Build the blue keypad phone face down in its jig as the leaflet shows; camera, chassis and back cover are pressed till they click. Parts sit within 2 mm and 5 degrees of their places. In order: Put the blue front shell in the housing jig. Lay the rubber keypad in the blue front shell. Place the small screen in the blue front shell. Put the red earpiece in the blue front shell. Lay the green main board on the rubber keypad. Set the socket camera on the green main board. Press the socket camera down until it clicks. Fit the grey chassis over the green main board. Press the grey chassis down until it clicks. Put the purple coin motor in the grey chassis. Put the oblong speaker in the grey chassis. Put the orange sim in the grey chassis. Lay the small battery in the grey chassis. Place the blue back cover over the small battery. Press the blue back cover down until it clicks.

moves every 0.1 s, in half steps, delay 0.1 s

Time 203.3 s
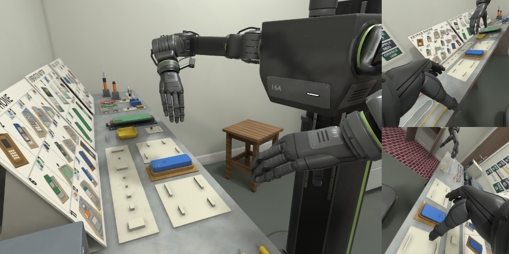C519 R488551417500600500518500402081t512489603i518589604m503589605r489590602l477585587e493507513 L537554335487591540597521485080t513510603i518411604m503410605r489410602l476412586e638510303

done
